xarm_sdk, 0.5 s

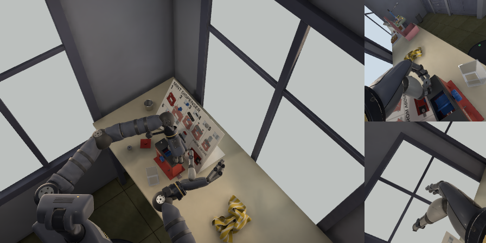R 545 -204 552, 89 39 23, 40 -92 0, 96, tips 15 -12 123, 21 106 124, 4 106 125, -13 107 122, -28 104 102. L 603 11 172, 1 0 -100, 32 95 0, 22, tips 14 -27 125, 24 -65 126, 6 -63 125, -10 -43 56, -22 -42 51. Base. Camera 68 -523 1686, 40 36 -84, 67 -74 0
right.set_servo_cartesian([545.1, -204.4, 552.1, -1.2, -76.9, -155.0])
right.set_gripper_position(850)
right.move_thumb(15.0, -12.0, 123.1)
right.move_index(21.1, 105.7, 124.2)
right.move_middle(4.0, 106.3, 125.3)
right.move_ring(-12.5, 106.7, 121.6)
right.move_little(-28.1, 104.4, 102.2)
left.set_servo_cartesian([602.6, 11.1, 172.0, 179.9, 0.4, 161.3])
left.set_gripper_position(195)
left.move_thumb(13.7, -26.9, 124.8)
left.move_index(23.9, -64.6, 125.8)
left.move_middle(5.9, -63.2, 124.9)
left.move_ring(-10.0, -43.2, 55.9)
left.move_little(-21.7, -41.7, 51.0)
base.move(0.0, 0.0, 0.0)

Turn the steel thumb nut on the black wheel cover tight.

right.set_servo_cartesian([544.1, -203.4, 552.9, -1.0, -76.8, -155.3])
left.set_servo_cartesian([599.4, 12.4, 172.0, 179.9, 0.2, 215.0])
left.set_gripper_position(289)
left.move_thumb(14.9, -23.2, 124.5)
left.move_index(24.0, -69.9, 125.7)
left.move_middle(5.9, -71.0, 125.3)
left.move_ring(-10.0, -40.7, 63.6)
left.move_little(-20.7, -39.1, 57.8)
